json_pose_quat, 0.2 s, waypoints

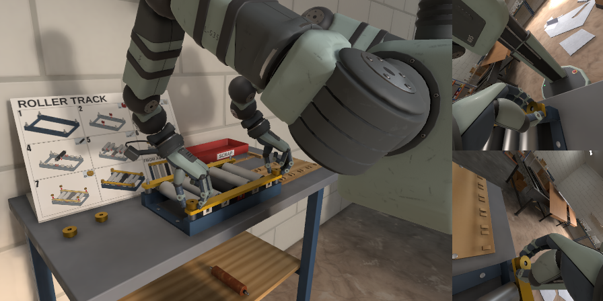R 418 -164 72, -1 -1 -100, -82 -57 1, 19, tips 7 22 104, 20 51 104, 6 57 105, -8 36 47. L 422 137 71, 0 -1 -100, 86 50 -1, 17, tips 22 -25 104, 19 -57 105, 4 -51 104, -8 -36 47. Base. Camera -49 521 375, 67 -69 -29, -71 -70 2
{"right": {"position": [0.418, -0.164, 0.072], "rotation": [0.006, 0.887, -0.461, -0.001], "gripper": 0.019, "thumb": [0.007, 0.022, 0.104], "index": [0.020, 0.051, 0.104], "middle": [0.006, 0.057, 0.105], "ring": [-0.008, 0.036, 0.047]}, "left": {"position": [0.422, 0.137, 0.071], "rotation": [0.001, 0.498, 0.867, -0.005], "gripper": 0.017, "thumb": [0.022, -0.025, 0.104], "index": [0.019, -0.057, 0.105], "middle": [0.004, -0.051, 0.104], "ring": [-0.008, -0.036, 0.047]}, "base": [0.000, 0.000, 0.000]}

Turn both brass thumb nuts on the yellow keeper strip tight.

{"right": {"position": [0.417, -0.164, 0.072], "rotation": [0.004, 0.889, -0.458, -0.002], "gripper": 0.020, "thumb": [0.006, 0.021, 0.104], "index": [0.019, 0.052, 0.104], "middle": [0.006, 0.058, 0.105], "ring": [-0.008, 0.035, 0.047]}, "left": {"position": [0.419, 0.138, 0.072], "rotation": [-0.004, 0.496, 0.868, -0.002], "thumb": [0.022, -0.024, 0.104], "index": [0.019, -0.058, 0.105], "middle": [0.004, -0.051, 0.103], "ring": [-0.008, -0.035, 0.047]}}
